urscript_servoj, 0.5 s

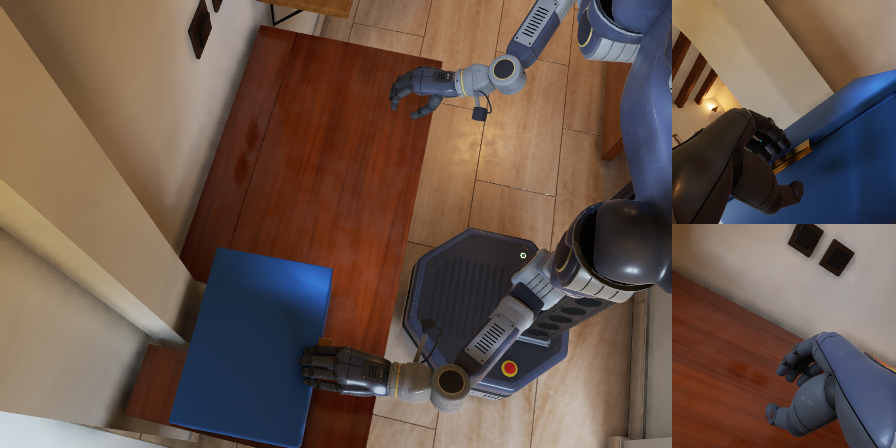R joints 81 71 -146 124 143 54 -63, 396 -203 91, 41 16 -90, 91 -7 40, 35, tips 15 22 124, 21 71 125, 4 72 125, -13 72 122, -28 74 109. L joints 87 -9 -29 105 72 -57 -78, 448 393 137, 71 4 -70, -70 -3 -72, 42, tips 15 -19 124, 21 -76 125, 4 -78 125, -12 -75 122, -28 -77 110. Torso joints 620. Base. Camera 401 558 1233, 7 -37 -93, -97 -23 2
servoj([1.4134, 1.2344, -2.5532, 2.1598, 2.4924, 0.9451, -1.1054]) # right
rq_move(163) # right
set_thumb([0.015, 0.022, 0.124]) # right
set_index([0.021, 0.071, 0.125]) # right
set_middle([0.004, 0.072, 0.125]) # right
set_ring([-0.013, 0.072, 0.122]) # right
set_little([-0.028, 0.074, 0.109]) # right
servoj([1.5159, -0.1592, -0.5104, 1.8248, 1.2640, -1.0003, -1.3557]) # left
rq_move(143) # left
set_thumb([0.015, -0.019, 0.124]) # left
set_index([0.021, -0.076, 0.125]) # left
set_middle([0.004, -0.078, 0.125]) # left
set_ring([-0.012, -0.075, 0.122]) # left
set_little([-0.028, -0.077, 0.110]) # left
set_torso([0.620])
set_base([0.000, 0.000, 0.0000])

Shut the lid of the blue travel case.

servoj([1.4485, 1.2285, -2.5546, 2.1836, 2.4867, 0.9417, -1.1407]) # right
rq_move(0) # right
set_thumb([0.016, -0.011, 0.124]) # right
set_index([0.021, 0.106, 0.125]) # right
set_middle([0.004, 0.106, 0.126]) # right
set_ring([-0.013, 0.106, 0.122]) # right
set_little([-0.028, 0.104, 0.103]) # right
servoj([1.5173, -0.1624, -0.4996, 1.8548, 1.2380, -1.0255, -1.3181]) # left
rq_move(0) # left
set_thumb([0.015, 0.013, 0.124]) # left
set_index([0.021, -0.104, 0.125]) # left
set_middle([0.004, -0.108, 0.126]) # left
set_ring([-0.012, -0.103, 0.122]) # left
set_little([-0.028, -0.104, 0.102]) # left
set_torso([0.621])
set_base([0.000, 0.000, -0.0002])
